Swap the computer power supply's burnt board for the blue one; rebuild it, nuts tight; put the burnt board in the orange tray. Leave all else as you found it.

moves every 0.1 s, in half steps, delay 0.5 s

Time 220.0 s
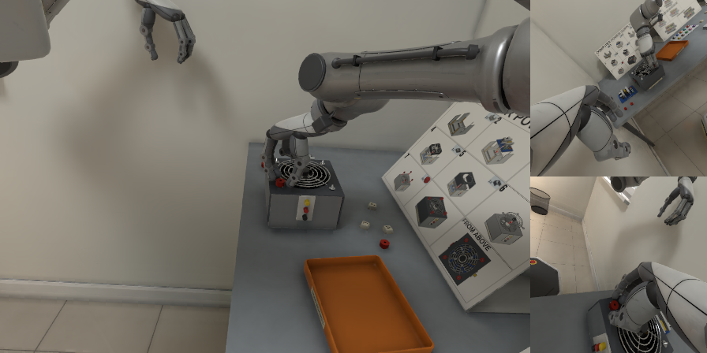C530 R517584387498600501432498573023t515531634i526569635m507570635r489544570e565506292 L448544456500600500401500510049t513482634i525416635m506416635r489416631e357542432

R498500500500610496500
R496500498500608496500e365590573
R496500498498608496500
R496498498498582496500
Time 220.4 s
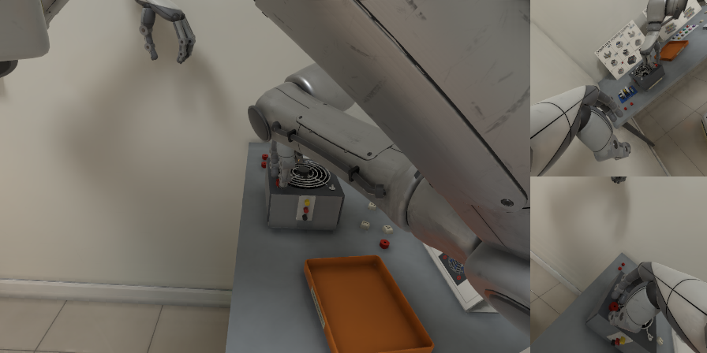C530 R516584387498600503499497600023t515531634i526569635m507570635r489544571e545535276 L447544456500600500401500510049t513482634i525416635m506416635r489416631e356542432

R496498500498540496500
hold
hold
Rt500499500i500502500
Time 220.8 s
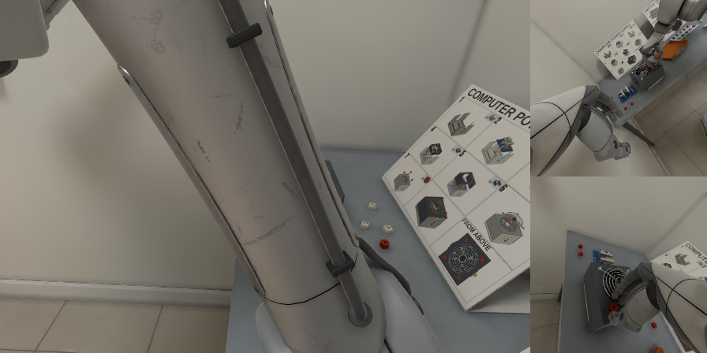C530 R516584387501600504570496571023t515531634i526569635m507570635r489544571e516558284 L447544456500600500401500510049t513482634i525416635m506416635r489416631e357542432

R500502496498498500500t500503500i500498500m500497500
R500504498498496500500t501504500m500496500
R500502498500494500500m500496500
R500500498502494500500t500503500i500497500m500496500
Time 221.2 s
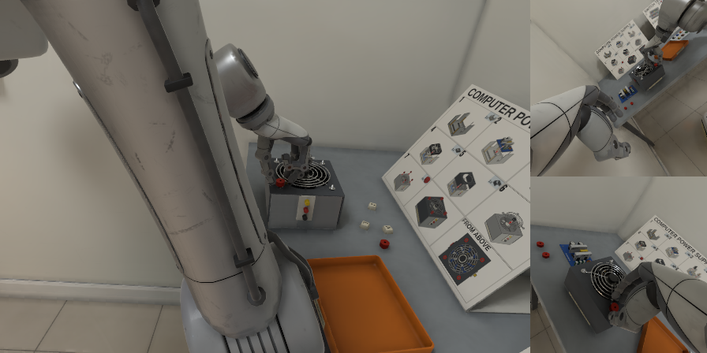C530 R516584387504600502591496542023t515531634i526569635m507570635r489544571e503564293 L447544456500600500401500510049t513482634i525416635m506416635r489416631e357542432

R500498496502492500500t500498500i500497500m500496500
R500498496500484500500m500496500e525490487
R502500498500464500500i500497500m500497500
R502500498500442500500i500497500
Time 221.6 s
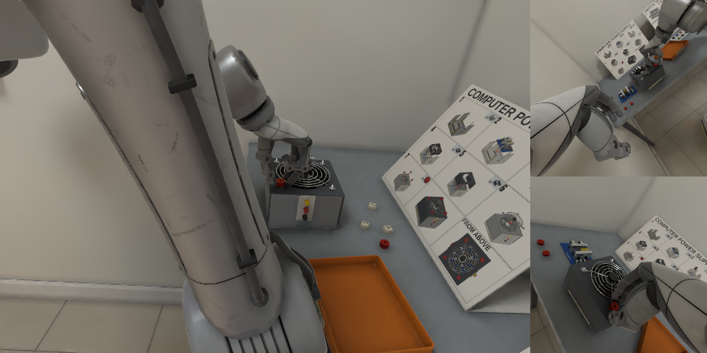C530 R516584387504600501590496543019t516533634i526568635m507568635r489544571e504564293 L447544456500600500401500510049t513482634i525416635m506416635r489416631e357542432

R500498496500418500500i500497500m500501500e601446438
R500496496502402500500t500502500i500501500m500499500
R500498496502396502500t500506499i499499500m500497499r500500499
R500498498502394504500t501511498i499497499m500495498r500500497e637380470
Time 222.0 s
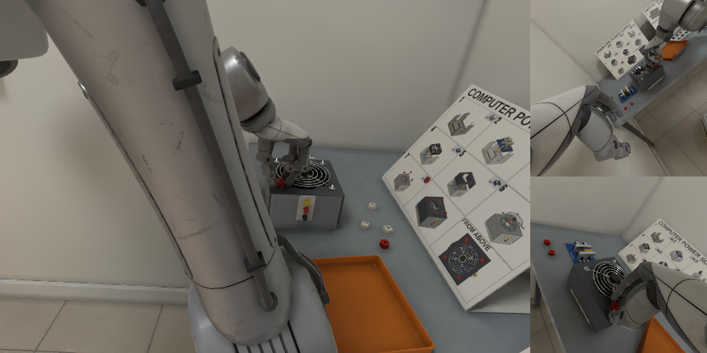C530 R516584387504600502587496549015t516533634i526565635m507563635r489544571e506563291 L447544456500600500401500510049t513482634i525416635m506416635r489416631e357542432

R500496498500392504500t501510498m500495498
R500496498500392504500t501510497i499495498m500495498r500500497
R498496498500396504500t500509497r500500497
R500496498500398504500t500509497m500495498r500500497
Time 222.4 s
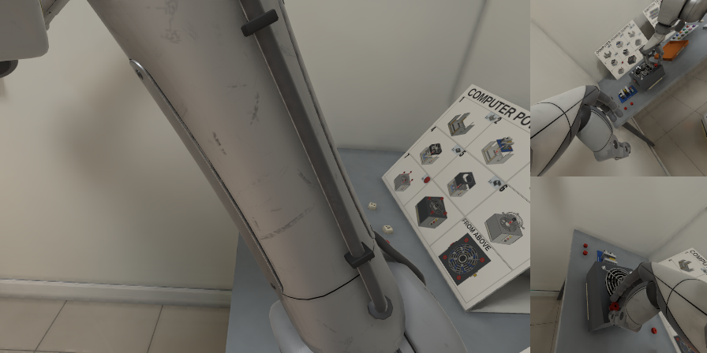C530 R516585387504600503549496587015t516532634i526563635m507562635r489544571e525552280 L447544456500600500401500510049t513482634i525416635m506416635r489416631e357542432

R502496498500402504500t500509498r500500497e571358613
R504496498500404502500t500509498i499495499r500501497
R502496498498402502500t500508498i499493498r500501497
R498496498498396502500t500507498r500501497
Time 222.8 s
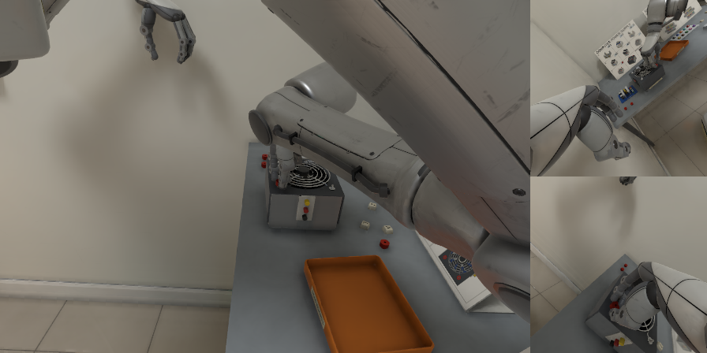C530 R516585387501600503474497597010t516536634i526563635m507560635r489544568e552526279 L448544456500600500401500510049t513482634i525416635m506416635r489416631e357542432

R496494498496392504500t500507498
R498496498496392502500t500507498r500501498
R498496500498394500500t500508498
R496496500498392500500t500508498r500502499e464502609
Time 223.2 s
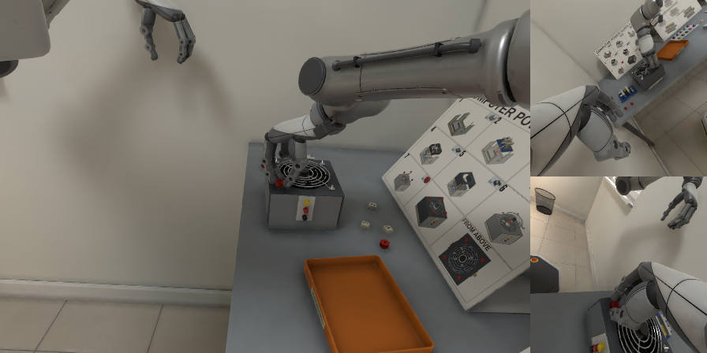C530 R517585387498600503413497549009t516537633i526565635m507560635r489544564e568497304 L447544456500600500401500510049t513482634i525416635m506416635r489416631e356542432

R498496500498392498500t500508498
R498496500498394498500t500508497m500496499
R498498500498406498500t500508498e463494581
R498498500498424498500t500508497
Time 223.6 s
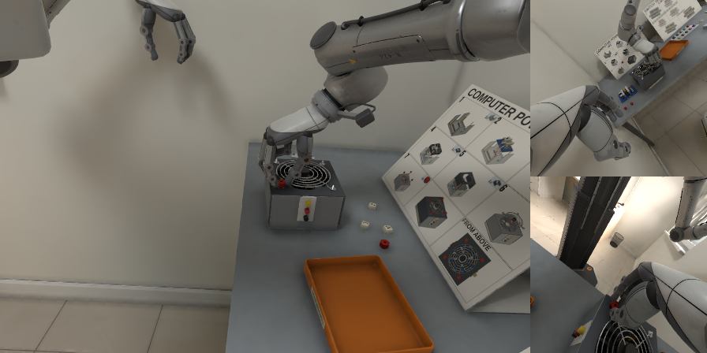C530 R516585387495600500401496485009t516537634i526563635m507560635r489545561e565498319 L448544456500600500401500510049t513482634i525416635m506416635r489416631e357542432

R500496500498452498500t500508498
R500496500498478498500t499508498
Rt499508498
Rt499508498
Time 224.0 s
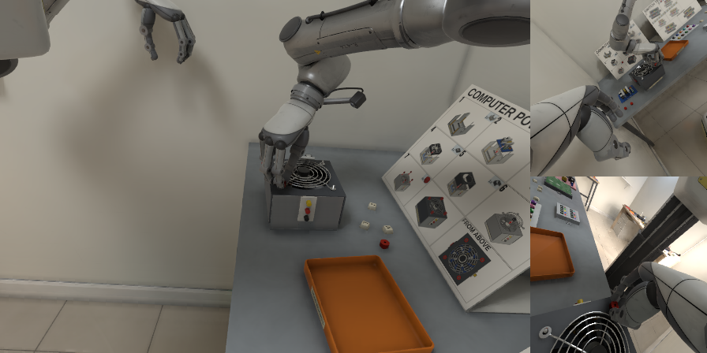C530 R516585387496600498439496421009t516537634i526564635m507560635r489547560e558498338 L447544456500600500401500510049t513482634i525416635m506416635r489416631e356542432

Rt499507498i499494498
R500494500502510498500t500503499i499497499m500498499
R502492500502526498500t500499500i500501500m500501500
R502492498500556500500
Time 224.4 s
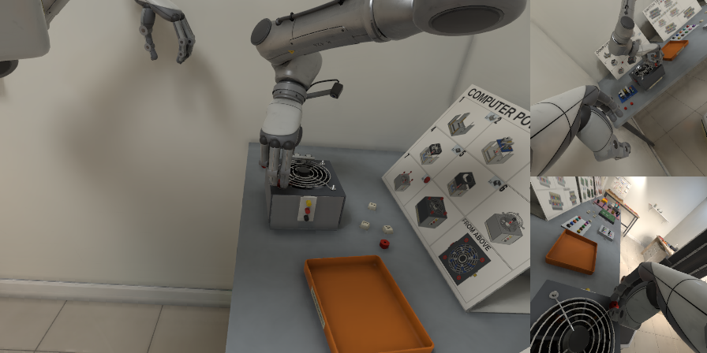C530 R516585387498600495472495404009t516537634i526564635m507560635r489547560e555497346 L447544456500600500401500510049t513482634i525416635m506416635r489416631e356542432

R502494498500584500500t500499500i500501500e528504443
R500498496500602500500t500499500i500501500m500501500
R500498496502608502500t500498500i500502500m500502500e536506413
R500498496502608502500t499495500i500505500m500506500r500499502
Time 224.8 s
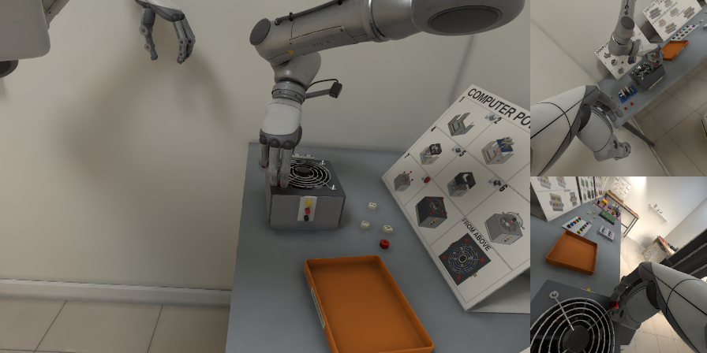C530 R516584387499600496467496406010t516536634i526564635m507560636r489547560e555497345 L447544456500600500401500510049t513482634i525416635m506416635r489416631e356542432

R502498496502608502500t499495500m500508500r500498505e530500399
R500500496502608502500r500499506
R500500496502608500500t500499500r500499506
R500498496502604500500t500501500r500499505
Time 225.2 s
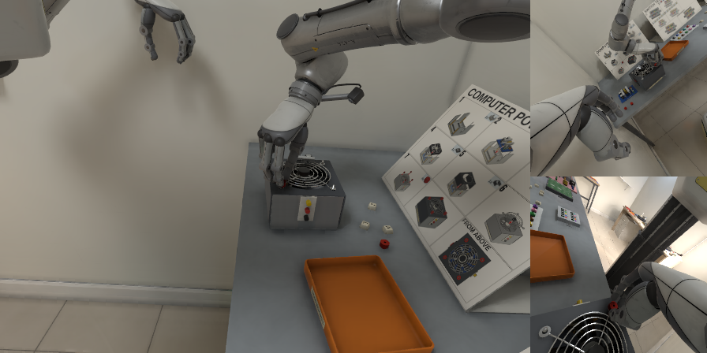C530 R516584387498600497425496434012t516535634i526565635m507561636r489547560e560497335 L447544456500600500401500510049t513482634i525416635m506416635r489416631e356542432

R498498498504596500500r500498504
R494498498504590502500r500499503e484556401
R492498498506590502500r500499502
R494498496506594500500
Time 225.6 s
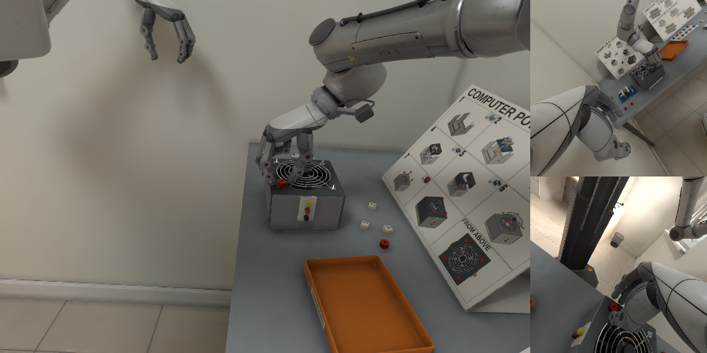C530 R516584387496600499400496505023t515530634i526570635m507569636r489545565e566497315 L447544456500600500401500510049t513482634i525416635m506416635r489416631e356542432

R494498498504600498500e408654410
R498498500504606498500e381666433
R500500500504610498500
R500500498502610496500
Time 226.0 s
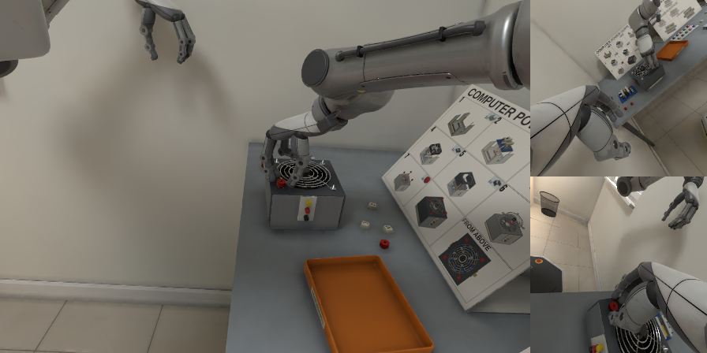C530 R516584387497600501432497574023t515531634i526570635m507570636r489544570e564506290 L448544456500600500401500510049t513482634i525416635m506416635r489416631e356542432

R498500498500610496500
R498498500500610496500e364604559
R498498500500610496500
R496500500498602496500e380564589
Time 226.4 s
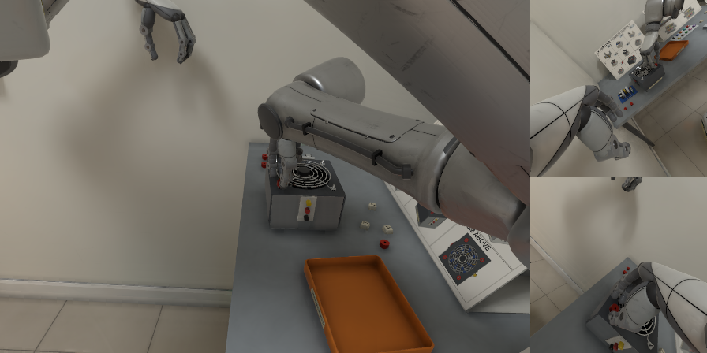C530 R516584387498600503487497599023t515531634i526570635m507570636r489543571e550529278 L448544456500600500401500510049t513482634i525416635m506416635r489416631e356542432

R496500498498566498500
hold
R500500496498506498500
hold
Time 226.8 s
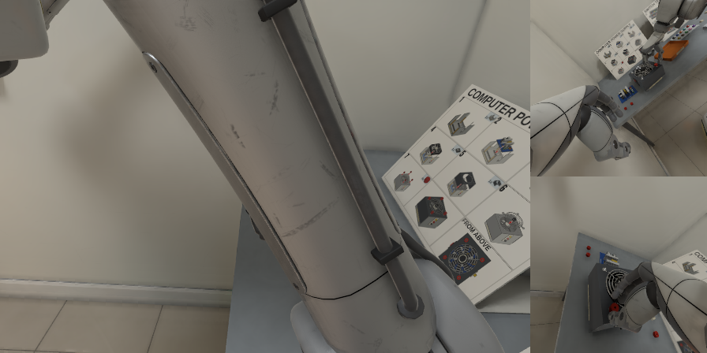C530 R517584387501600504561496579023t515531634i526570635m507570636r489543571e522555281 L447544456500600500401500510049t513482634i525416635m506416635r489416631e357542432

hold
R500500496500498498500t500501500i500498500m500497500
R500502494500496500500t501504501i500495500m500494500
R500504494500494500500
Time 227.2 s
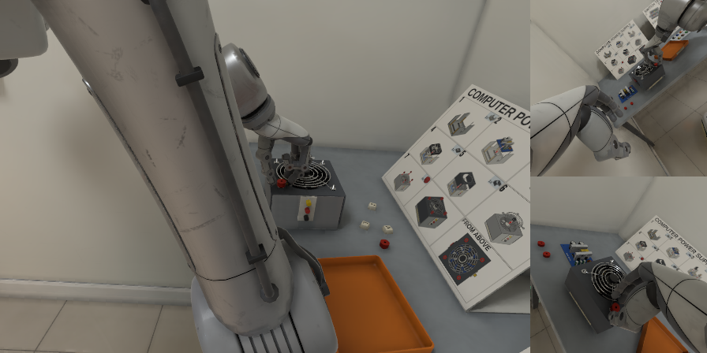C530 R516584387503600502591496542023t515531634i526570635m507570636r489543571e506563293 L447544457500600500401500510049t513482634i525416635m506416635r489416631e357542432

R500502496502494500500t501504500i499494500m500494499
R500498496502492500500t501506500i499494500
R500498496500484500500t500504499i499499499m500498499
R500498498500464500500t501507498i499498499m500497499r500500498
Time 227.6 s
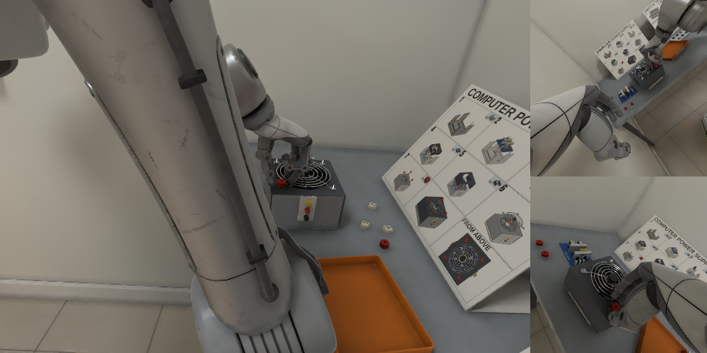C530 R516584387504600501591495542023t515531634i526570635m507569636r489543571e506563293 L447544456500600500401500510049t513482634i525416635m506416635r489416631e357542432

R500498498500442500500t501509497i499497498m499496498r500500497e574464453
R502498498500418500500t501510497i500496499m499495498r500500497
R502498498502402502500t501510497r500500497
R502498498502394502500t501511496i499496498r500500497e632398447
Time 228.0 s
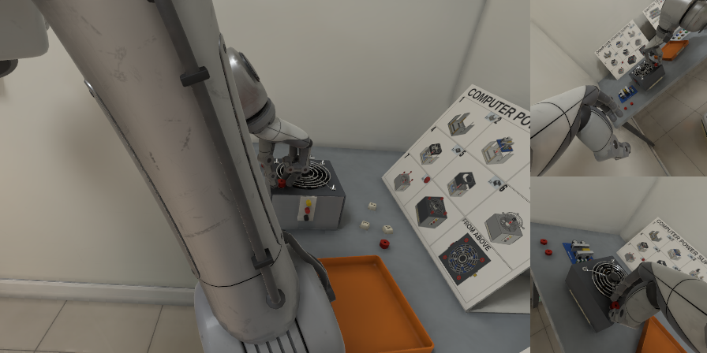C530 R516585386504600502589495546013t516535635i526564636m507564636r489543571e507563291 L447544456500600500401500510049t513482634i525416635m506416635r489416631e357542432

R500496498502394502500t500511496r500500497
R500496498500392504500t500510497i499496499r500500497
R498496500500392504500t500510497r500501497
R500496500500396504500t500510497r500501497
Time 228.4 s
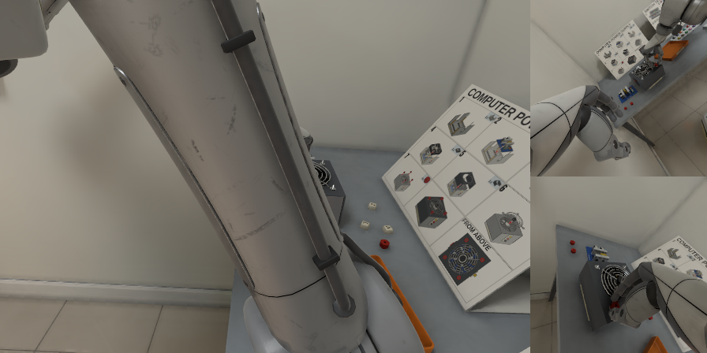C530 R516585386504600502564496577011t516537634i525564635m506562635r489543569e520556282 L447544456500600500401500510049t513482634i525416635m506416635r489416631e357542432

R500498498500400504500t500510497r500501497
R502498498500404504500t500510497r500501498
R504496498498408502500t499510497e543384618
R504496498498406502500t499509497r500502499
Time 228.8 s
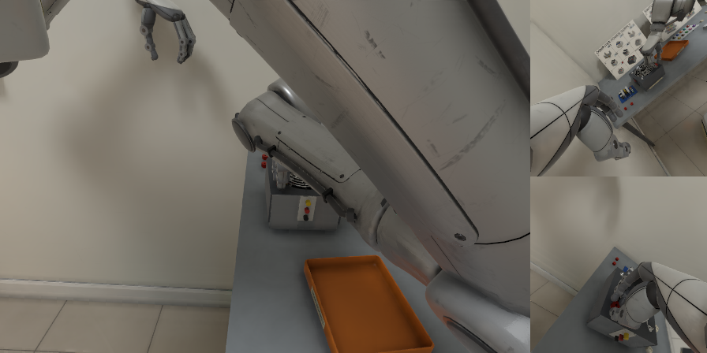C530 R516585386501600504493497600010t516537634i525564635m506562635r489543565e547533277 L448544456500600500401500510049t513482634i525416635m506416635r489416631e357542432

R500496498498398502500t499508498i499494498m501495498
R496496500498392502500t499507498
R496496500496392502500t498508498
R496496498496392500500t499509497e470508611
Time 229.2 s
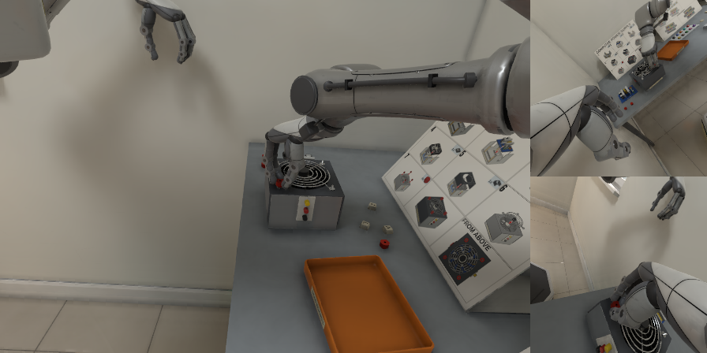C530 R516585386498600503423496564009t517538634i526564635m506562635r489545561e568497299 L448544456500600500401500510049t513482634i525416635m506416635r489416631e357542432

R496498498496392500500t499509497
R496496498498392498500t499510497e460500606
R496496498498394498500t499510497
R498498498498404498500t499510497m499496498
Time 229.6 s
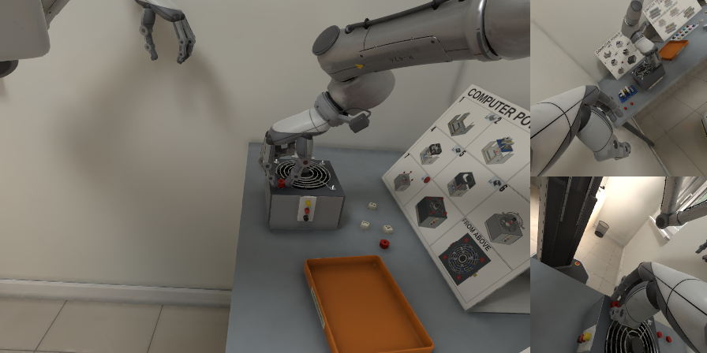C530 R517585386496600502400496506010t516538634i526564635m507563635r489547560e567495314 L447544456500600500401500510049t513482634i525416635m506416635r489416631e356542432

R498498498498422498500t499510497e467496565
R498498498498448498500t498510497
R498496498498476498500t498510497
Rt498510497
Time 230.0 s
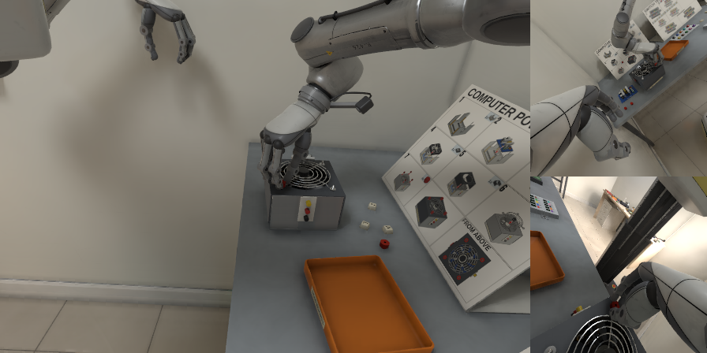C530 R516585386496600498424496435010t516537634i526563635m507562635r489547560e561496334 L447544456500600500401500510049t513482634i525416635m506416635r489416631e356542432

Rt498510497
Rt498510497
Rt498510497
Rt498510497
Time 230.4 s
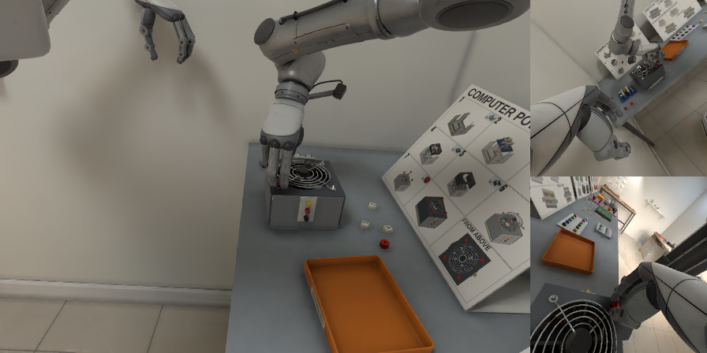C530 R516585386498600496469496405010t516537634i526563635m506562635r489547560e555495346 L447544456500600500401500510049t513482634i525416635m506416635r489416631e356542432

Rt498510497
Rt498510497
Rt497510497
Rt497510497
Rt497510497m501497499
R498496498500504500500t498507498i499497499m500498499
R498492498500516500500t499502500i500499500m500499500
R500490496500536500500t500499500i500501500m499500500
R500492496502568500500m500501500
R500498496502592500500t500499500i500501500m500502500e533504433
